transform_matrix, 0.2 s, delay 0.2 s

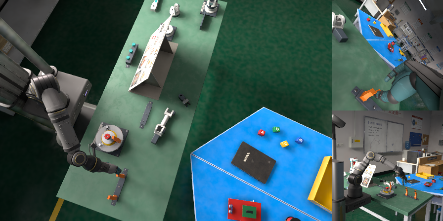R 532 -244 135, 13 -7 -99, 99 0 13, 15, tips 13 20 105, 13 59 105, 5 37 62. Base. Camera 786 -223 1212, -10 30 -95, 95 30 0
matrix: 0.012 0.991 0.131 0.532 0.998 -0.003 -0.069 -0.244 -0.068 0.132 -0.989 0.135; gripper: 0.015; thumb: 0.013 0.020 0.105; index: 0.013 0.059 0.105; middle: 0.005 0.037 0.062
base: 0.000 0.000 0.000

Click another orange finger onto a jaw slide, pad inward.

matrix: 0.003 0.990 0.138 0.539 1.000 -0.003 -0.003 -0.262 -0.002 0.138 -0.990 0.121; middle: 0.006 0.036 0.062
